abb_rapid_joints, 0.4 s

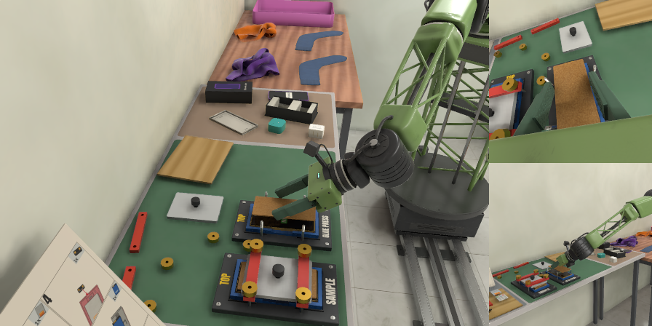R joints -13 75 47 -68 53 -74, 1248 87 882, 50 -64 -57, -79 -62 0, 61. Torso joints 708. Base. Camera 1780 543 1470, -57 -60 -57, -73 69 0
MoveAbsJ [-12.8,74.8,47.1,-67.7,53.2,-74.0], vmax, fine, tool0;
g_MoveTo 61.2;
Set_torso [707.9];
Set_base [0.0,0.0,0.0];

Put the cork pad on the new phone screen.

MoveAbsJ [-12.8,75.0,47.4,-68.6,52.6,-72.9], vmax, fine, tool0;
g_MoveTo 58.5;
